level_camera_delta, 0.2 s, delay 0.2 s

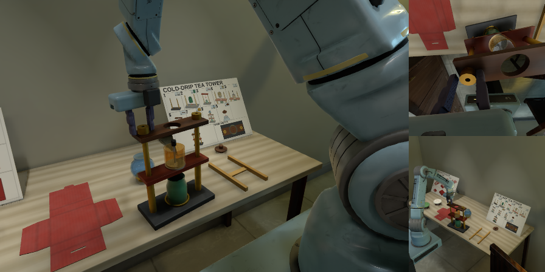R -137 204 531, 0 100 0, 76 0 65, 35. Camera 477, 0 40 92, 100 1 0

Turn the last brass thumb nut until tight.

R489501506500402500499
